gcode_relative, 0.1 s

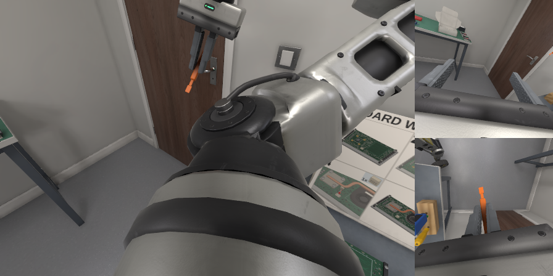R 160 -470 382, 29 3 -96, 95 -11 29, 11. L 290 267 268, 61 -79 -7, -77 -62 18, 110. Base. Head -78 40. Camera 57 -83 512, 16 -75 -64, -98 -21 0

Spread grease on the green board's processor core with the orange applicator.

T1 G91 G1 X0.0 Y0.0 Z0.0 A0.0 B0.0 C0.0 S0.0
M100 (base) -6.4 -0.1 1.1
